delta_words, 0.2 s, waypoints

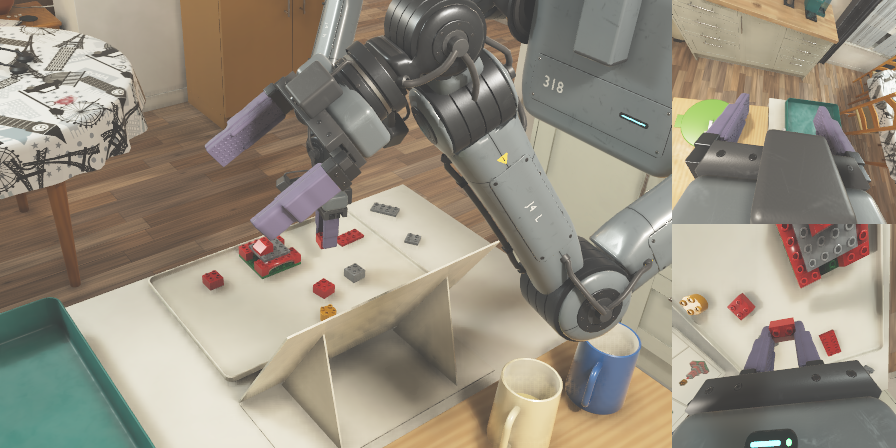R 10 895 1279, 0 100 0, -35 0 94, 30. L -66 345 570, -76 58 -30, -47 -17 86, 94. Base. Camera 984, 2 56 83, 100 -3 0

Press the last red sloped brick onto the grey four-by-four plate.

R left 55 up 5 away 22 ccw 8 close 30 L right 0 B500500500
